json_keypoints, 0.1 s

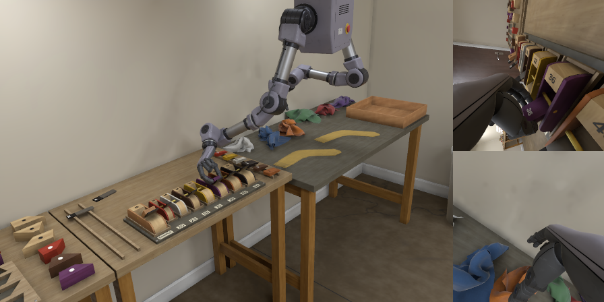R 330 -196 1022, 7 -13 -99, 94 -32 11, 96, tips 15 -12 123, 26 105 124, 5 106 125, -16 106 122, -40 102 103. L 241 596 929, -68 14 -72, -21 -98 1, 34, tips 11 -22 124, 23 -70 125, 5 -70 125, -12 -43 56, -28 -40 51. Base. Camera -700 1820 1698, 53 -75 -39, -83 -55 -6
{"right": {"points": [321.6, -180.4, 1140.4, 275.8, -177.0, 1015.2, 384.8, -214.4, 1028.1], "thumb": [15.0, -12.1, 123.1], "index": [25.9, 105.4, 124.4], "middle": [5.0, 106.3, 125.3], "ring": [-16.1, 106.2, 121.7], "little": [-39.7, 102.0, 103.2]}, "left": {"points": [322.6, 579.4, 1014.9, 235.3, 570.0, 928.9, 246.6, 622.4, 928.5], "thumb": [11.4, -21.6, 124.3], "index": [22.6, -70.2, 125.3], "middle": [5.0, -70.2, 125.5], "ring": [-11.8, -43.2, 55.6], "little": [-27.7, -39.9, 51.2]}, "base": [0.0, 0.0, 0.000]}

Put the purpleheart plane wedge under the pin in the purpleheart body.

{"right": {"points": [321.6, -180.5, 1140.4, 275.8, -177.1, 1015.3, 384.9, -214.5, 1028.2], "thumb": [15.0, -12.0, 123.1]}, "left": {"points": [333.2, 573.5, 1029.6, 246.5, 565.9, 942.8, 258.5, 617.5, 942.4], "thumb": [11.4, -22.6, 123.4], "index": [22.6, -71.2, 125.3], "middle": [5.0, -71.2, 124.5], "ring": [-11.7, -43.2, 55.5], "little": [-27.4, -39.5, 51.5]}}
